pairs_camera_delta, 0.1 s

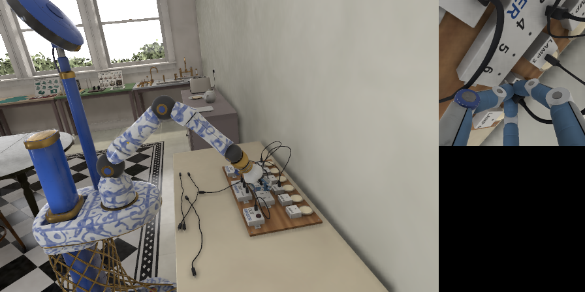R 209 187 1255, 61 63 48, 71 -70 0, 4, tips 0 -6 145, 11 4 146, -12 5 145. Base. Camera 750, -9 -92 -38

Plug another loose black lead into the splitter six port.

position x=+1 y=+6 z=+1 rotation rx=+0.0 ry=+0.1 rz=-0.1 grip=-4 thumb thumb_x=+0 thumb_y=+1 thumb_z=-1 index index_x=-17 index_y=-3 index_z=-9 middle middle_x=+16 middle_y=-3 middle_z=-8 | base forward=+0 left=+0 turn_left=+0.0
